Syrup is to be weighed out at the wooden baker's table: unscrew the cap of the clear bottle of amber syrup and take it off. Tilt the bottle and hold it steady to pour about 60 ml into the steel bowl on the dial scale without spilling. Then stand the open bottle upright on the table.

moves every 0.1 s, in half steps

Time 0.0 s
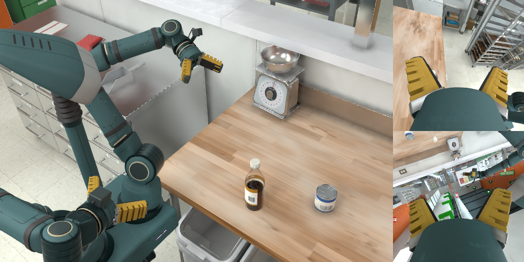C541 R442681405539530587413482546087e355680410 L491690528551535421420486442087e387695547

hold
L502508499
L503518501499498498500
L505536502498498496500
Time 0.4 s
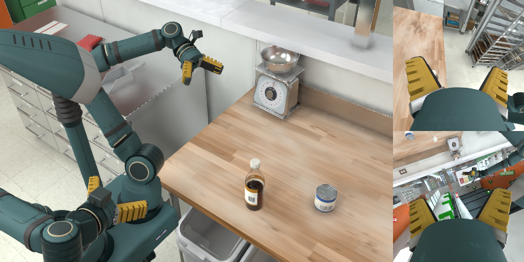C541 R443681404539530587413482546087e355680410 L491692528552534422420486441087e386696547

L507556501498496494500
L512576502495494493500
L514592503494494492500
L514602503496494491500
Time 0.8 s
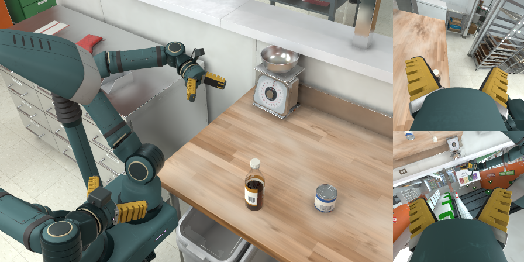C541 R442681404539530587413482546087e355680410 L494709528556528422422489439087e384700551

L514602503496494491500e492534538
L514606503496492491500e498538546
L515602505496492491500e503538549
L518602506496492491500e510542554
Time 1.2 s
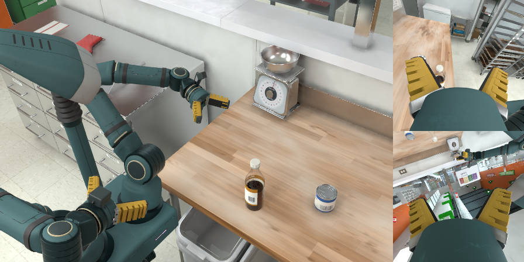C541 R442681404539530587413482546087e355680410 L497732529562521425424492435087e383708560

L519602509496492491500e517550560
L521598515497492493500e523556564
L523596518497492493500
L523598518497492493500
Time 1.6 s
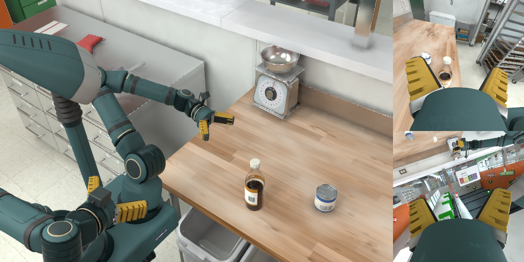C541 R442681404539530587413482546087e355680410 L502753532567514427427495432087e388721575

L525600518497492493500
L521600513497492493500
L518600506497492493500
L512600497497492493500
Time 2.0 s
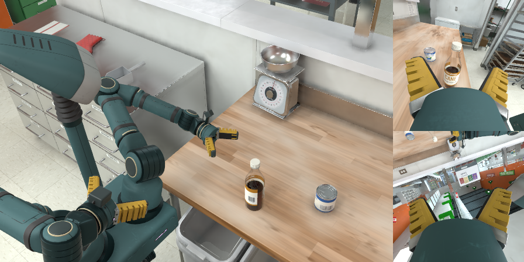C541 R442681405539531587413482546087e355680410 L506775534572507431431498428087e393742587

L508604492497492493500e515610526
L503600488497494493500e519586518
L501602487498494494500e521574515
L499594487500496496500e522558510
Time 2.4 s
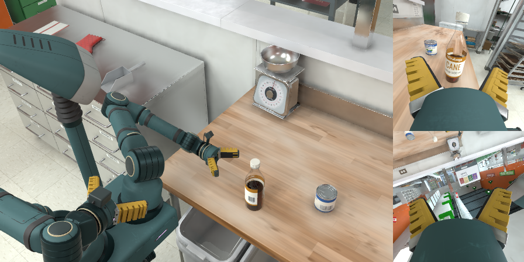C541 R443681404539531587413482546087e355680410 L507797531575501434434499425087e396764592

L499580492501498497500e525544507
L500562496e523526508
L502542499500500500500e518512507
L500524500e510506504
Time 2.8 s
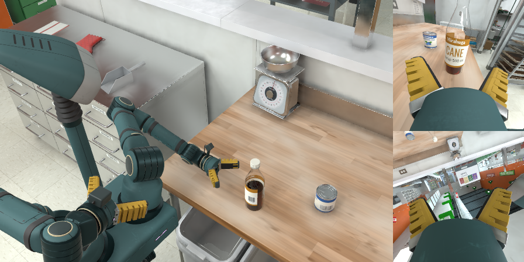C541 R443681404539530587413482546087e355680410 L507809531576500435435500424087e401771594

Le503500501
hold
hold
L502500499
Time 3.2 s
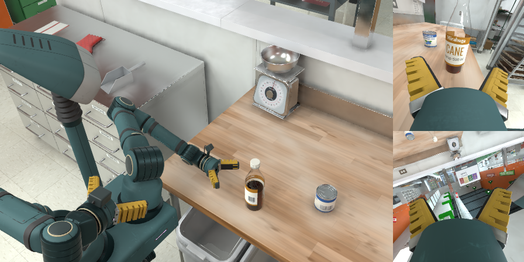C541 R442681405539530587413482546087e355680410 L507809531576500435435500424087e401771594

L510502493e517506504
L523508484e533514510
L541514469e555526516
L554518458e581534516
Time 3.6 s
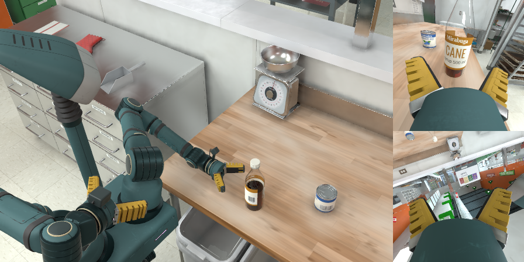C541 R442681405539530587413482546087e355680410 L513811526576500435435500424087e408774596

L557518454e591530514
L557516454e589526510
L548508460e576520505
L540502466e562514502
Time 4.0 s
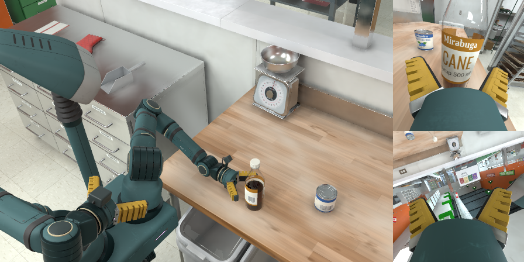C541 R442681405539530587413482546087e355680410 L525814517576500434434500424087e426780598

L528500475e543512499
L517500484e523510499
L508500492e514504498
Le502502499
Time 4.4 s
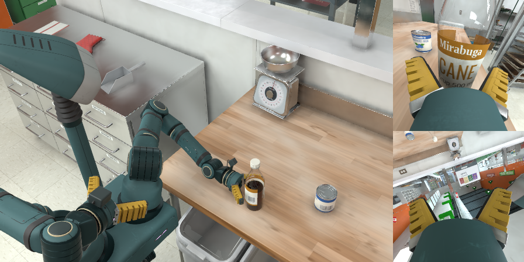C541 R442681404539530587413482546087e355680410 L528814514576500435435500424087e433781598

hold
L500500500500498500460
L500500500500500500460
L500500500500500500460
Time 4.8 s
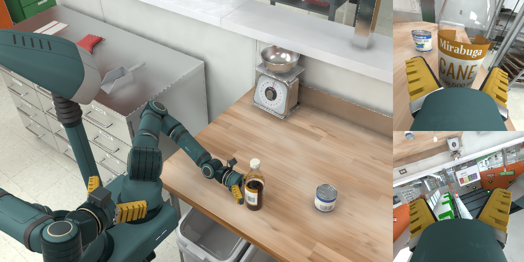C541 R442681405539530587413482546087e355680410 L528814514576500435435500424087e433782598

hold
L500500500500500500460
L500500500500500500460
L500500500500500500490
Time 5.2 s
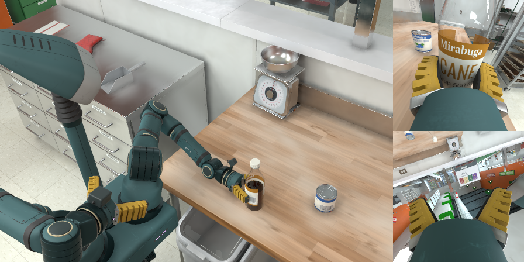C541 R442681405539530587413482546087e355680410 L528814514576500435435500424062e433782598

L500500500500500500490
L500500500500500500490
hold
hold
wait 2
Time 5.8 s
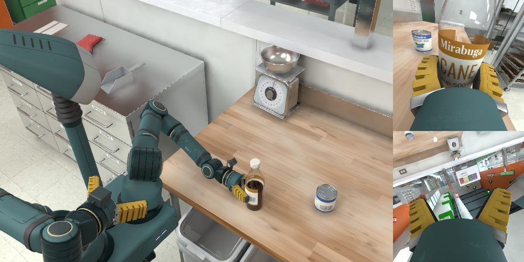C541 R442681405539530587413482546087e355680410 L528814514576500435435500424062e433782598

R508504508498502501500 L502492499e512484502
R517508519494502502500 L506482498e513476505
R530516535490504502500 L511468495499498498500e517476504
R543522549488506503495 L514460492499496494500e523474503
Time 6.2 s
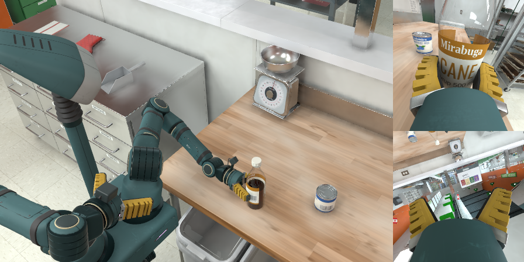C541 R446683409541534585414483548087e355680411 L529811514576500435435500424062e435778599

R554528562484508503500 L519450490500492489500e538460503
R565534570480508504492 L526448489501486487500e555450501
R568534573479510507500 L529450487501482482500e563458495
R569534575479510507497 L531452487501478478500e567474489
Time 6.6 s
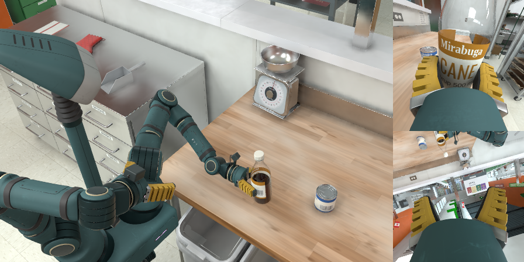C541 R459690423544547577418487555079e358678412 L535801511582493443443507418062e446769599

R566534574480510504500 L531456485501478476500e566486487
R567534576480510504496 L531458485502476473500e569494484
R569534575478510505500 L531456487502476473500e571492478
R572536576478510505497 L531456487502474473500e572496476
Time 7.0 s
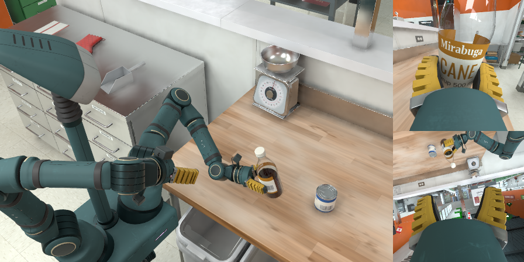C541 R473697440547559566422493562074e367676416 L541792509588478457460517410062e460767596

R569536575480510504500 L531458487502476475500e571496472
R567536576480510504496 L529458486501476476500e568498471
R569532575480510504500 L525460487500480478500e554502475
R567534576479510507496 L522468491500484480500e546500476
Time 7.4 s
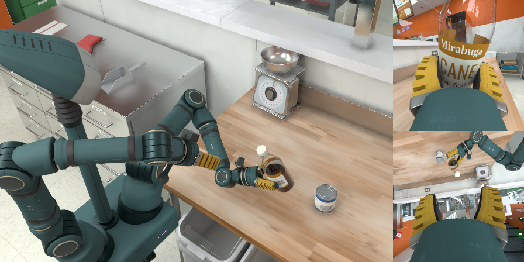C541 R488705456549570552426500568069e380674425 L548783506589464472480524405062e474766591

R567534576479510507500 L517478495501488487500e534502479
R570536577478510505496 L510484493501492491500
R569534575480510504500 L503490497500496496500
R567534576480510504496
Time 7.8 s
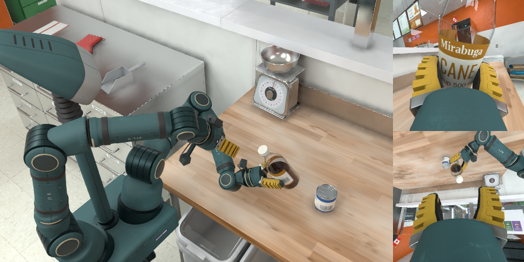C541 R502712473548579537431508572064e395675439 L550780505588458478488526404062e479767588

R566536574480508504500
R565536572480508504497
R564544564484508504500 L502498499
R560552555486506504500 L502498499499500498500
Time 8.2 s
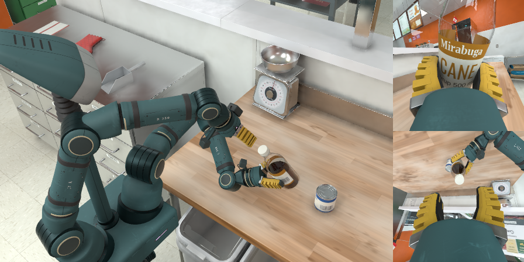C541 R516720488547585523435516574059e411681456 L550780505588458478488526404062e479767588

R551556539492504501500
R540552527496502500500
R526542515
R516528506
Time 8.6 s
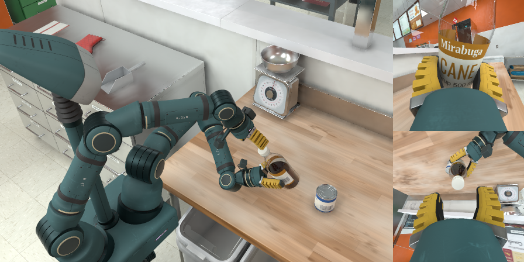C541 R526731495547587518436519575059e421688464 L550780505588457478488525404062e479767588

R507514501
hold
hold
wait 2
R504506500
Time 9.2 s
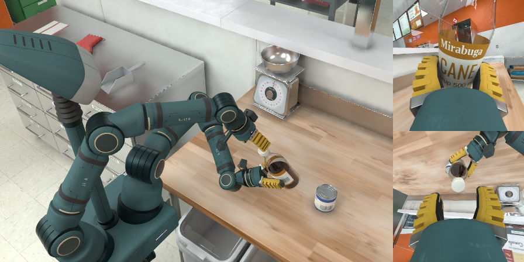C541 R527733495547587518436519575059e422689465 L550780505588457478488525404062e479767588

R510516502
R518532506
R521542508
R524544510
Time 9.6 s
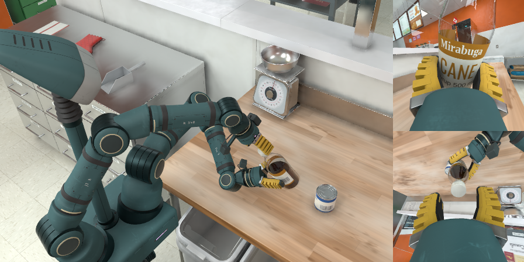C541 R530739497547587518436519575059e426692466 L550780505588457478488525404062e479767588

R521536508
R513524505
R507514501
R503504501500500500500
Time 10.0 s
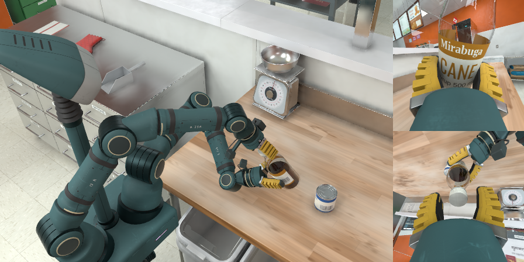C541 R533745498547587518436519575059e429695467 L550780505588457478488525404062e479767588

R500502500
hold
R498500501500500500460
R498500501500500500460
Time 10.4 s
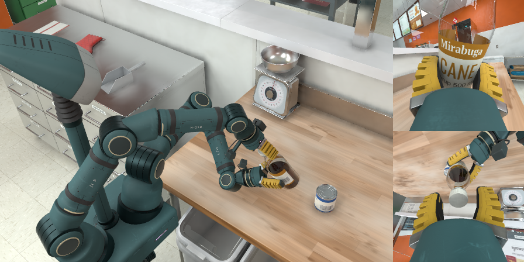C541 R533745498547587518436519575059e429695467 L550780505588457478488525404062e479767588

R500500500500500500460
R500500500500500500460
R499500498500500500463
hold
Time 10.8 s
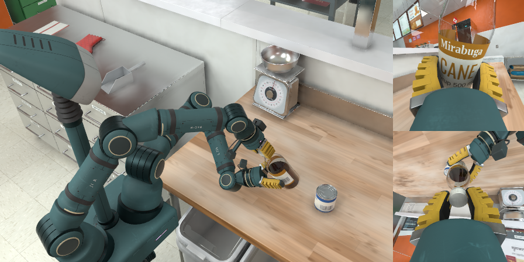C541 R533745498547587518436519575028e429695467 L550780505588457478488526404062e479767588

R498500501497498499500
R498500501490480496500
R500500500477458492500
R499500498465434489500
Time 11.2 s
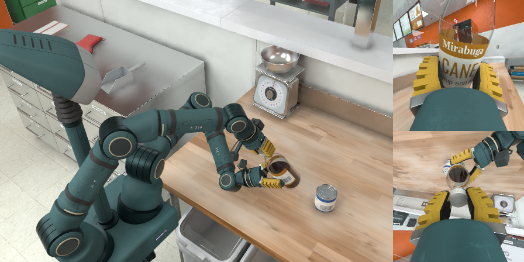C541 R534745498547587517424530558027e430695466 L550780505588457479489525404060e479768588

R498500501454416485500 L499496498502502499490
R498500501449408483500 L500496500502502499490
R498500501449406483500 L500496500500502500490
R500500500450408484500
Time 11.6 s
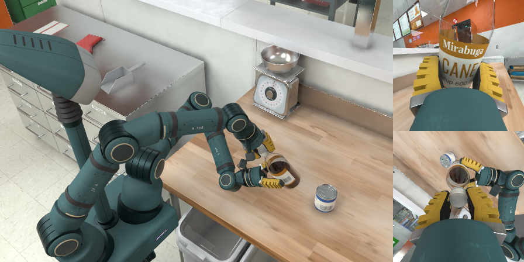C541 R533745498547586517414550486027e431694461 L550780505587457478488525404060e479767588

R500500500453408485500
R498500501450406484500
R498500501452408484500
R498500501452408484500
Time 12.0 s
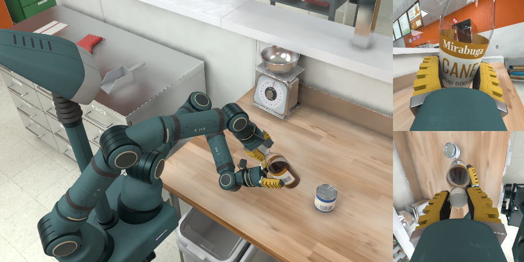C541 R533745498547586517455540421027e433695456 L550780505588457478488525404060e479767588

R500500500453408485500
R500500500450408484500
R498500501450408484500
R497500499452408484500
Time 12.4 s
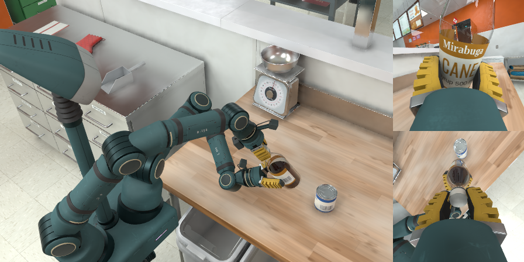C541 R533745498547587517521507403027e435696451 L550780505588457478488525404060e479767588

R497500499452408484500 L500496500502500499500
R497500499452408484500
R498498501450406484500
R498498501450406484500
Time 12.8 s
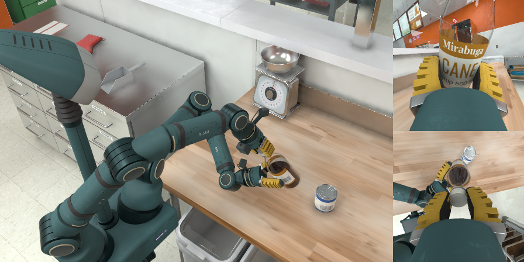C541 R533744498547587517576470442027e437697447 L550780505588457478488526404060e479767588

R498498501450408484500 L502498499
R497498499452408484500
R496498500450406484500
R496496500450406484500
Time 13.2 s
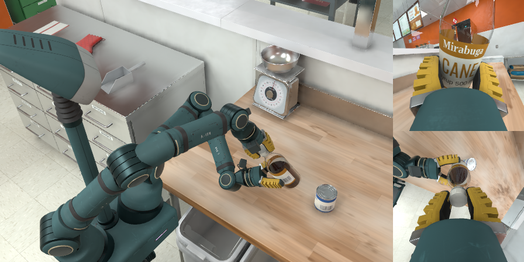C541 R533744498547587517586450515027e440699443 L550780505587457477488526404060e479767588

R496496502450406484500
R496496500452408484500
R497496499450406484500
R497496499453408485500
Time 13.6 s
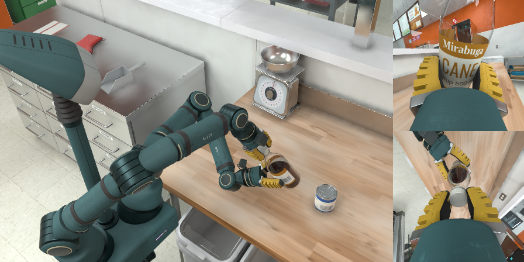C541 R533744498547587517545460580027e442701439 L550780505587457477488526404060e479767588

R498496501453412485500
R499498498472448490500
R498500501490480496500
hold
